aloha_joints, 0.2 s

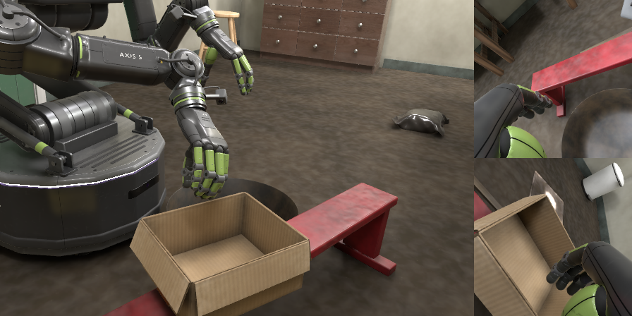R joints 47 29 -73 84 11 -87 71, 528 -223 339, -8 -33 -94, 94 -34 4, 45, tips 15 17 124, 21 77 126, 4 76 125, -13 76 122, -28 78 110. L joints 8 5 -25 126 -7 -97 23, 411 108 443, 0 0 -100, -100 0 0, 96, tips 15 12 123, 21 -106 124, 4 -106 125, -13 -107 122, -28 -104 102. Torso joints 17. Camera 849 -821 690, -35 85 -39, 91 41 6
[0.138, 0.093, -0.429, 2.192, -0.130, -1.691, 0.404, 1.00, 0.015, 0.012, 0.123, 0.021, -0.106, 0.124, 0.004, -0.106, 0.125, -0.013, -0.107, 0.122, -0.028, -0.104, 0.102, 0.822, 0.503, -1.282, 1.469, 0.188, -1.520, 1.245, 0.46, 0.015, 0.017, 0.124, 0.021, 0.077, 0.126, 0.004, 0.076, 0.125, -0.013, 0.076, 0.122, -0.028, 0.078, 0.110, 0.017]

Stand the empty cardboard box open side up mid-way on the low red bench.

[0.138, 0.093, -0.429, 2.191, -0.131, -1.689, 0.404, 1.00, 0.015, 0.012, 0.123, 0.021, -0.106, 0.124, 0.004, -0.106, 0.125, -0.013, -0.107, 0.122, -0.028, -0.104, 0.102, 0.865, 0.532, -1.252, 1.563, 0.234, -1.610, 1.207, 0.46, 0.015, 0.017, 0.124, 0.021, 0.076, 0.126, 0.005, 0.076, 0.126, -0.012, 0.076, 0.122, -0.028, 0.078, 0.110, 0.018]
